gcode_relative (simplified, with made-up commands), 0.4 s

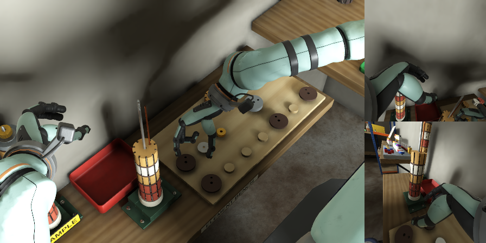R 428 -42 105, -36 43 -83, 76 65 1, 34, tips 13 7 104, 12 71 105, 5 37 62. L 469 181 381, 8 -81 -57, -100 -9 -1, 40, tips 13 -13 104, 18 -65 105, 4 -66 105. Base. Camera 32 378 949, 44 -43 -79, -72 -70 -2

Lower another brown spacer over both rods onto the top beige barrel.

T1 G91 G1 X-24.0 Y-27.2 Z-38.8 A3.9 B3.6 C-0.3 S34.3
T2 G91 G1 X-0.2 Y-0.4 Z0.1 A0.0 B0.0 C0.0 S40.2
